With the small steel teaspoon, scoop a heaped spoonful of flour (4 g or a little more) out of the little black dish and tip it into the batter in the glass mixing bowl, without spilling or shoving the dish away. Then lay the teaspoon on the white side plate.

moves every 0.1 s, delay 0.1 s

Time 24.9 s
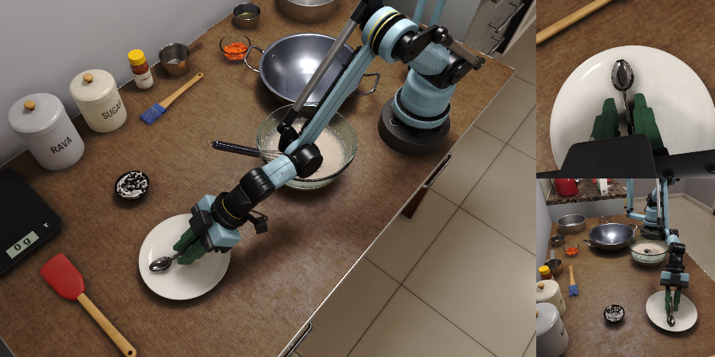C557 R460698333433568471461500592021

R500493500
R500485500500500500540
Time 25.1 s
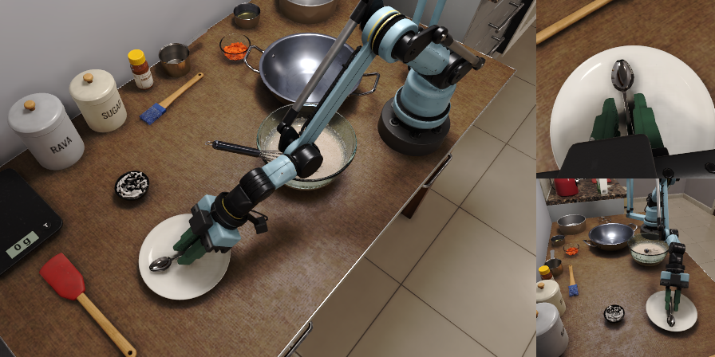C557 R460698333433568471461500592021

R501477501500500500540
R503472502500500500540
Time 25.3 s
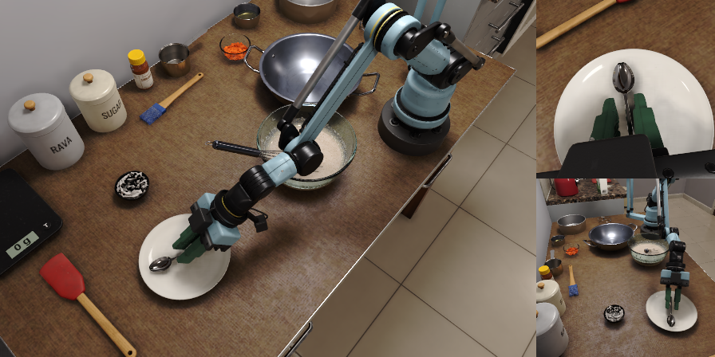C557 R460695333433568471461500592021

R507466505500500500540
R510460507500500500540
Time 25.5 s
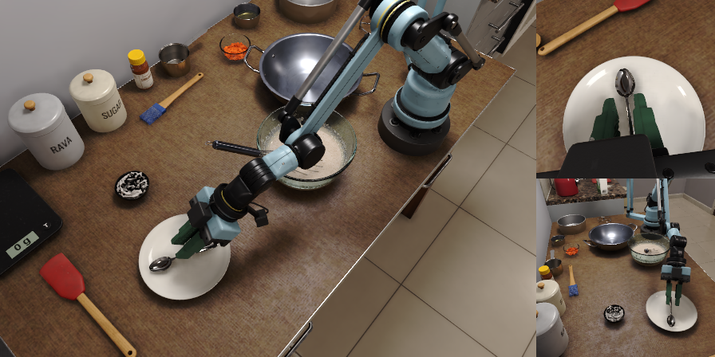C557 R460689333433568471461500592021

R511459507500500500540
R511461507500500501540
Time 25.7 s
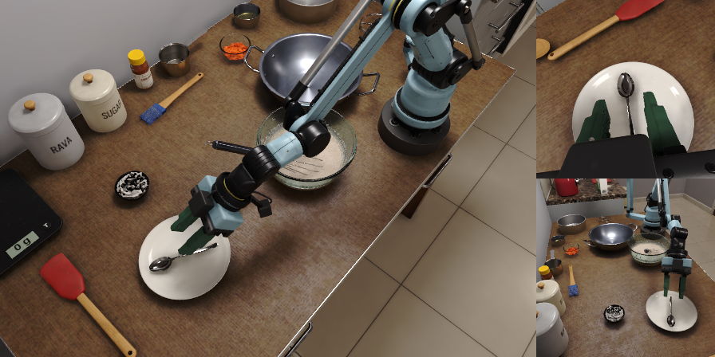C557 R462681335433569471461500592048

R508470505500500501534
R505479503
